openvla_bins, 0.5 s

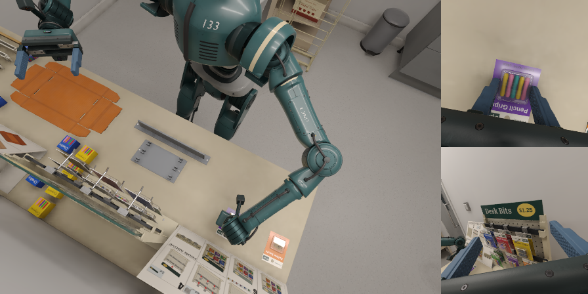R -420 -184 550, 17 90 -39, -98 12 -16, 110. L 46 272 828, 3 20 98, 89 45 -12, 49. Base. Camera 878, 9 -40 -91

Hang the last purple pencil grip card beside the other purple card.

128 128 128 128 128 128 255 121 117 106 101 115 131 104 128 128 128
